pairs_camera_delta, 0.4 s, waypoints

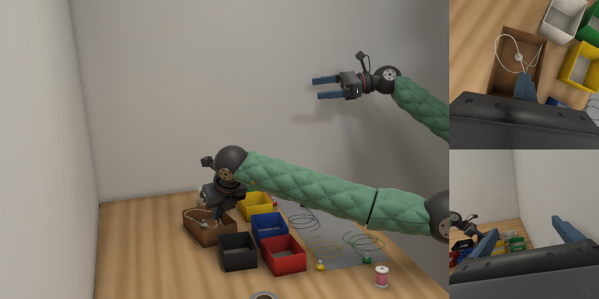R 290 -189 1619, -99 11 8, 2 -46 89, 110. L -19 175 1417, -18 68 71, 89 -19 41, 0. Camera 678, -6 -95 -32

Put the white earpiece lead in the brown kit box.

R: position x=+0 y=+0 z=+0 | L: position x=-2 y=+34 z=+6 rotation rx=-1.4 ry=+1.3 rz=-0.8 grip=+1
